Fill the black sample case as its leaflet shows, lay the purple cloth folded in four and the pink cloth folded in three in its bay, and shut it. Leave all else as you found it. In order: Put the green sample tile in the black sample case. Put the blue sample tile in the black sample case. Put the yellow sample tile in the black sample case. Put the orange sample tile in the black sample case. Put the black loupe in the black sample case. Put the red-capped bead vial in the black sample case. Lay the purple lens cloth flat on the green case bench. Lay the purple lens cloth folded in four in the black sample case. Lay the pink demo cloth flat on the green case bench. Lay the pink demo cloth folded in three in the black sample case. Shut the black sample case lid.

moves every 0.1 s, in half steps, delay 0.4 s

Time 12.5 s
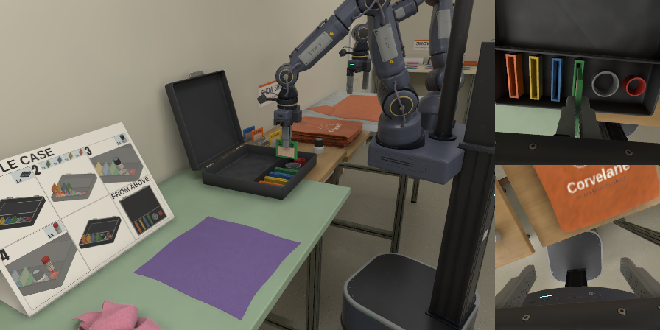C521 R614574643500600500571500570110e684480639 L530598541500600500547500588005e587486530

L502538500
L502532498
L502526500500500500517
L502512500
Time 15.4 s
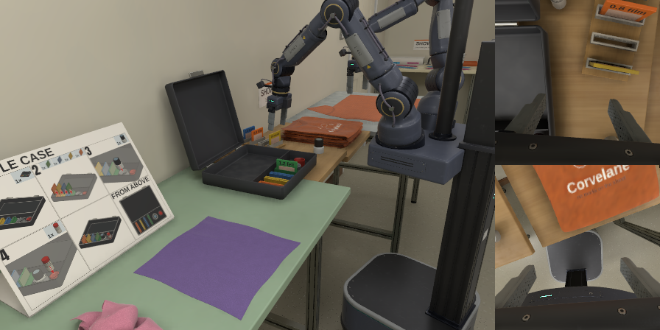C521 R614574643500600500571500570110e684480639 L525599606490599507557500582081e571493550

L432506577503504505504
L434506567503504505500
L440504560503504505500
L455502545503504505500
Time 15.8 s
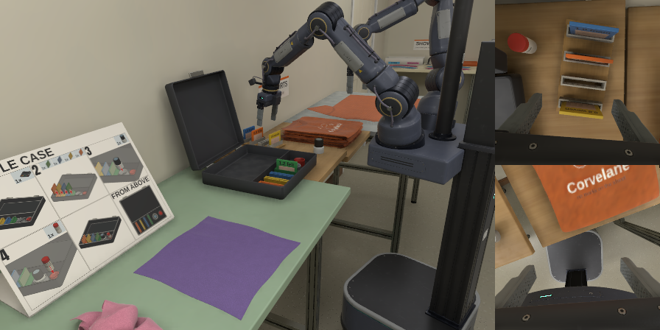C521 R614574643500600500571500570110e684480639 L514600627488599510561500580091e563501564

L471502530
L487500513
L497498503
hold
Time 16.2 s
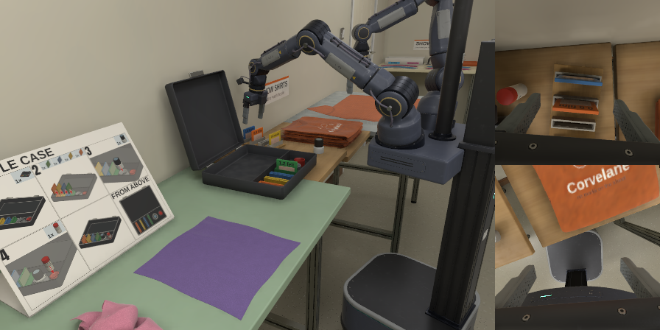C521 R614574643500600500571500570110e684480639 L500602641485598512563500578095e556514577

hold
L500514498
L499532496
L499542496
L498540498502502500500
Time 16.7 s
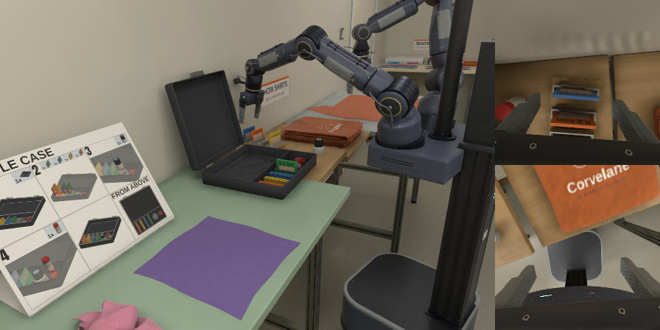C521 R614574643500600500571500570110e684480639 L498602644485598512564500577095e555519580

L502534498
L502526498
L502512500
hold
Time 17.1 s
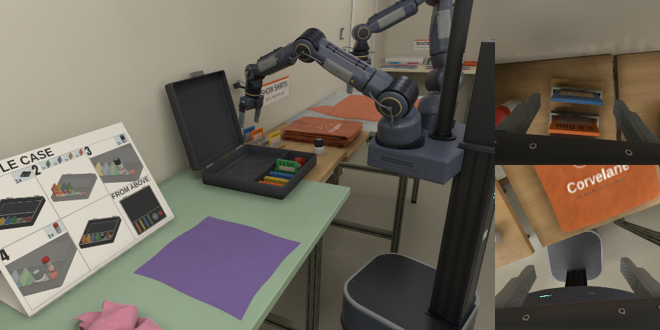C521 R614574643500600500571500570110e684480639 L497608644484598512564500577095e554521581

hold
L502498498500500500465
hold
hold
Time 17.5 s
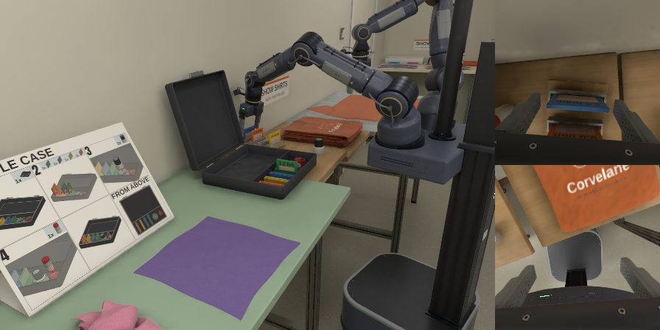C521 R614574643500600500571500570110e684480639 L497614644485598513564500577095e552524581

hold
hold
hold
hold
hold
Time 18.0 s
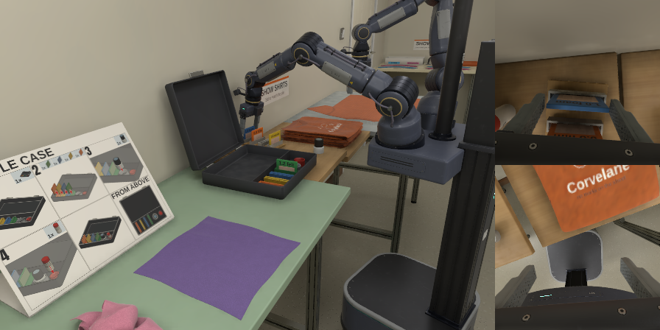C521 R614574643500600500571500570110e684480639 L497614644485598513564500577076e552524581

L502474498
L502446498
L504420499
L510408494498496500500e516464485
L522422482498486500500e519456478
L535452469500476500500e526450475
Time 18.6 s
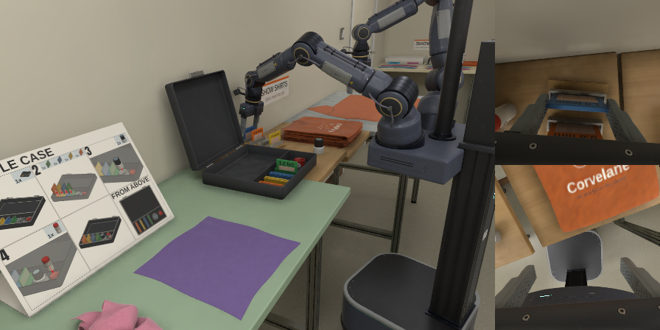C521 R614574643500600500571500570110e684480639 L497612644485598513564500577074e553523581

L546478459500470500500
L551490452500466500500
L552496448500464500500
L552498448500464500500
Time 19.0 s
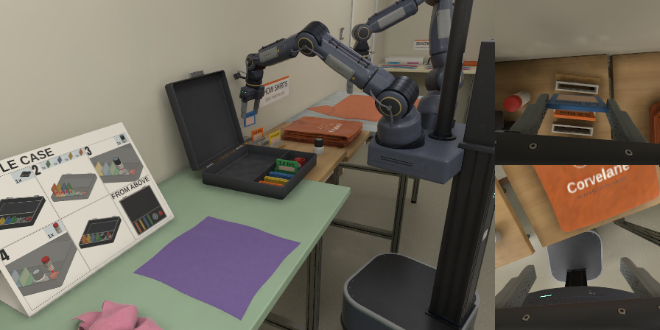C521 R614574643500600500571500570110e684480639 L499595642484598512561500580074e556514577

L550500448500464498500
L545500444498464498500
L540500439498464500500
L535500434500464500500
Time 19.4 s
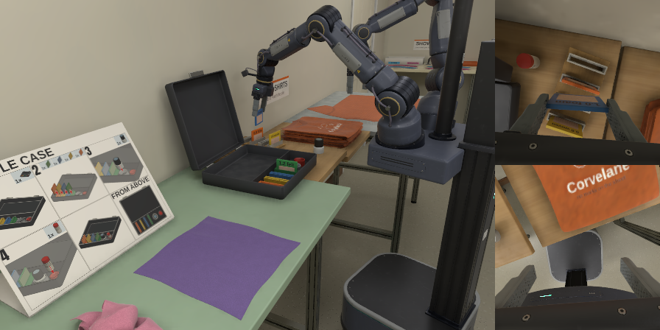C521 R614574643500600500571500570110e684480639 L509592632481598508539500592074e564502571

L529500424500464500500
L523500415500464500500
L513502411500466500500
L508502406500466500500
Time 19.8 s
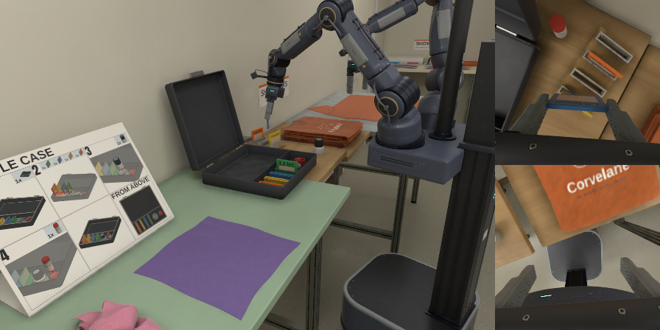C521 R614574643500600500571500570110e684480639 L519593620480598502512500599074e572494565

L505504403498464500500
L503502404498464498500
L502502406500464500500
L504504405500464500500
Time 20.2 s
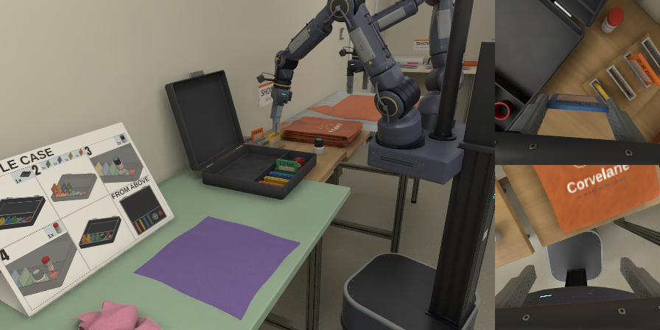C521 R614574643500600500571500570110e684480639 L523593602480598497485500599074e578489557

L504502405500464500500
L505502403500464500500
L504502405500466500500
L504504407498464500500
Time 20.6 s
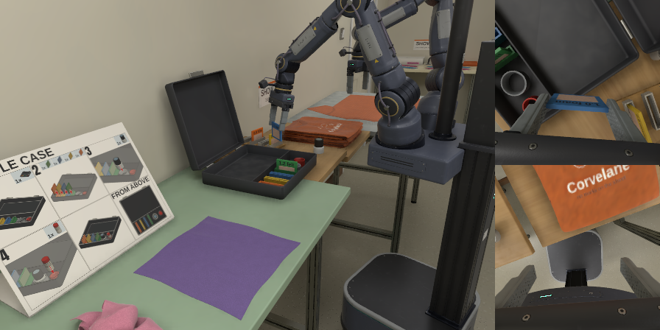C521 R614574643500600500571500570110e684480639 L524594581482598492458500591074e582486548

L504504405498464500500
L504502407500464500500
L504502415500468500500
L505500423500472500500
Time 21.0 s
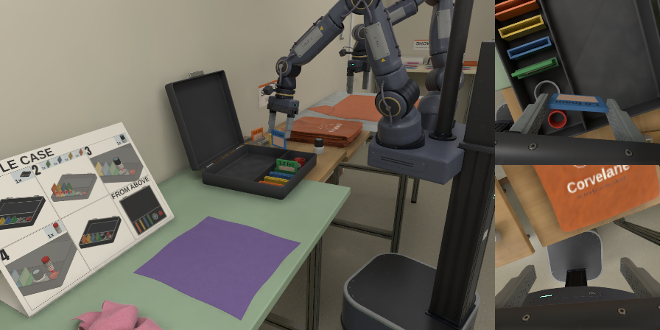C521 R614574643500600500571500570110e684480639 L524595560485598488435499576074e585485541

L504500446500480502500
L504500464498486502500
L504498482
L501498494500498500500
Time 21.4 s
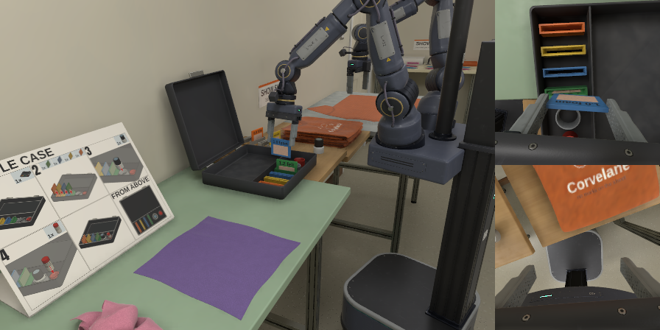C521 R614574643500600500571500570110e684480639 L525596540489598484417500556074e587484537

L502498498
hold
hold
hold
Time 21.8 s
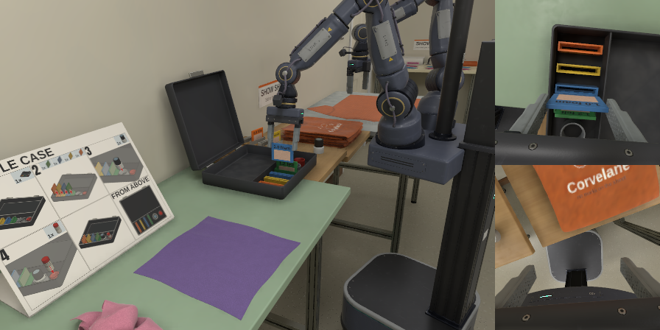C521 R614574643500600500571500570110e684480639 L525597531491598482411500546074e587484536

L502516500
L502536500
L502546498500502500500
L502546498
L504544499
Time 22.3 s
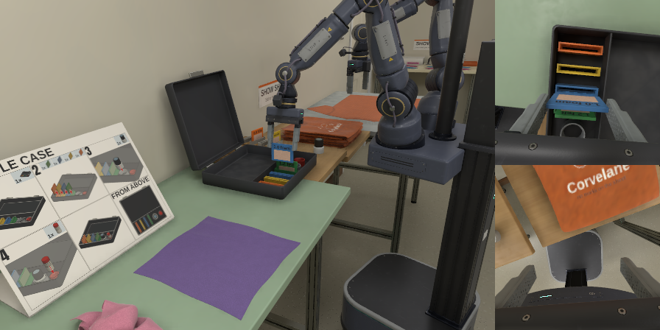C521 R614574643500600500571500570110e684480639 L525597531491598482411500546074e587484536

L504538501
L502532500
L502526500500500500511
L502514500
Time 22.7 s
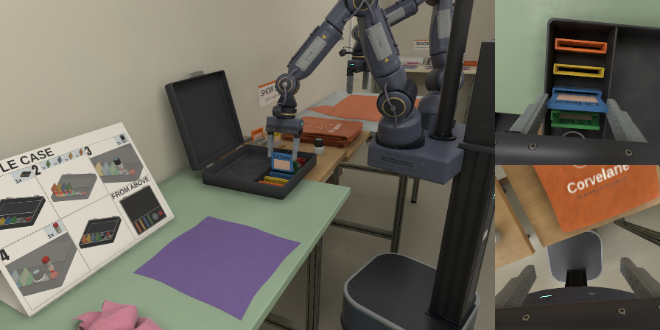C521 R614574643500600500571500570110e684480639 L525606531491598482412500547074e580487540

hold
hold
hold
hold
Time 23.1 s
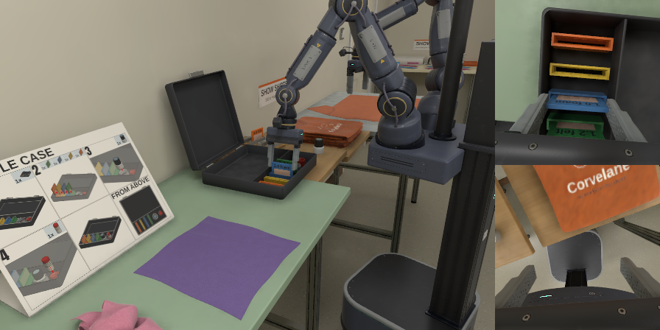C521 R614574643500600500571500570110e684480639 L525614531491598482412500547074e574491542

hold
hold
L502474500
L503448503500500500497
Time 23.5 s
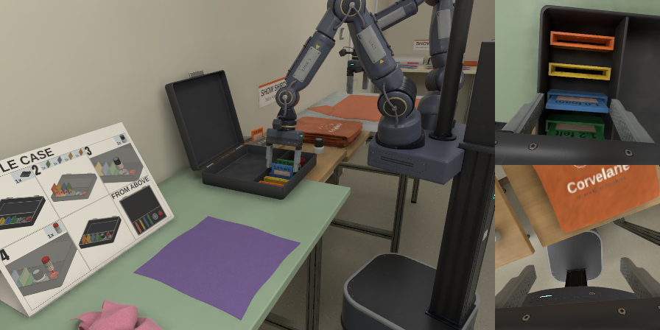C521 R614574643500600500571500570110e684480639 L525614531491598482412500547085e573491543

L504430519502502500500
L503428542502502498500
L500452574505504497493
L501486598505506497485
L500502611505508495500e480508526
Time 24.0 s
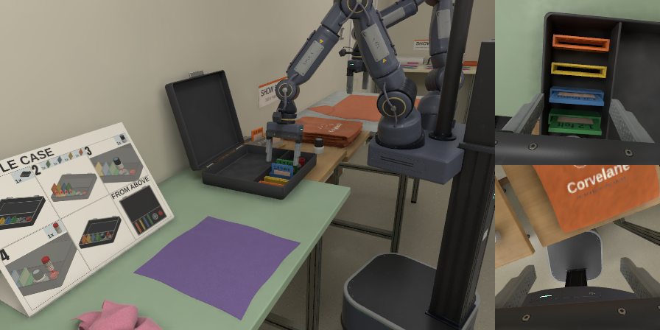C521 R614574643500600500571500570110e684480639 L525607532491598482412500547085e578488541

L501504607505506495493
L504504605507506497500
L502502611507508497493
L502502611507508495500
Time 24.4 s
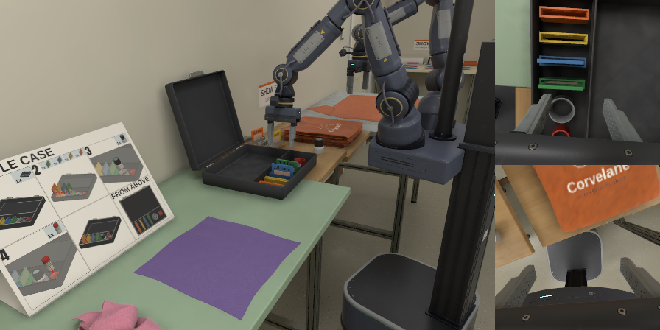C521 R614574643500600500571500570110e684480639 L525599549492599486414500550067e583486541

L503502609507506495493
L501502609507506497500
L501502609507508497492
L503504607507508497500
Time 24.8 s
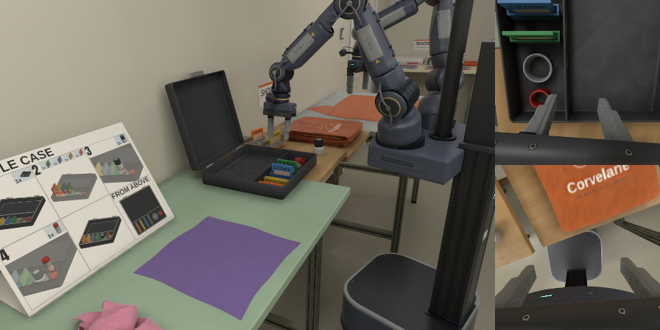C521 R614574643500600500571500570110e684480639 L525600573494599490416501555053e578488549

L502504603507506497495
L501502598507506497500
L502500586507506497497
L502500564505504497500
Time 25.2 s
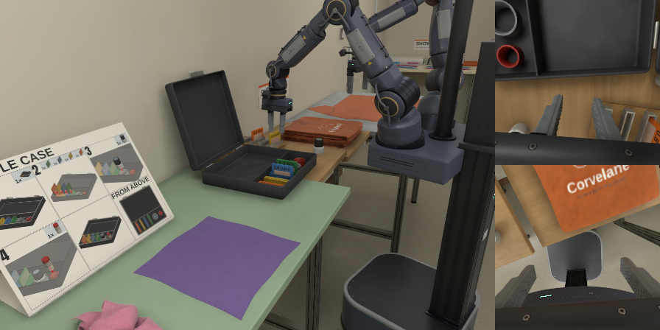C521 R614574643500600500571500570110e684480639 L525601597497600495419500559038e574492560

L503500542502504498500
L502500521502502500500
L501498506
hold
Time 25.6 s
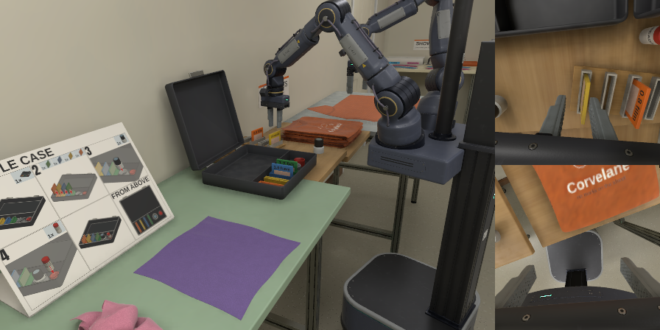C521 R614574643500600500571500570110e684480639 L525602617499600499422500563030e570497571

hold
L502516498
L502532498
L500544500
L500544500
